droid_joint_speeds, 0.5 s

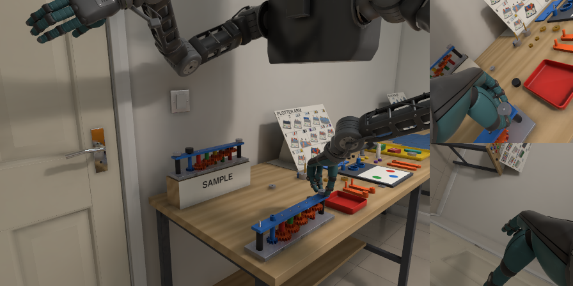R joints 63 11 -46 79 0 -80 -29, 744 -135 534, 53 -72 -44, 75 64 -15, 96, tips 15 -12 123, 21 106 124, 4 106 125, -13 107 122. L joints 18 62 -86 125 55 -38 -53, 122 127 92, 0 0 -100, 35 94 0, 24, tips 15 -25 124, 24 -64 125, 6 -64 125, -10 -40 66. Torso joints 634. Base. Camera 923 579 451, -62 -75 -23, -77 64 -2

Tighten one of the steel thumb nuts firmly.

[0.00, 0.00, 0.00, 0.00, 0.00, 0.00, 0.00, 0.00, 0.000, 0.000, 0.000, 0.000, 0.000, 0.000, 0.000, 0.000, 0.000, 0.000, 0.000, 0.000, 0.48, -0.43, -0.27, -0.22, 0.50, -0.94, -1.25, 0.94, 0.003, -0.023, -0.006, -0.002, 0.013, -0.004, 0.000, 0.012, -0.003, 0.000, 0.000, -0.010, 0.001, 0.000, 0.000, 0.000]
